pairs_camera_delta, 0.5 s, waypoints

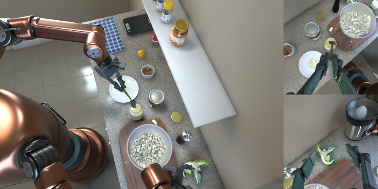R 210 377 789, 63 37 68, -15 92 -36, 92. L -103 -39 902, 28 54 80, -59 75 -30, 12. Camera 1156, 1 -36 -93

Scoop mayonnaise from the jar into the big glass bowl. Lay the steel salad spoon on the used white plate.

R: position x=+0 y=+0 z=+0 | L: position x=+11 y=+27 z=+46 rotation rx=-0.2 ry=+0.2 rz=+0.1 grip=-12
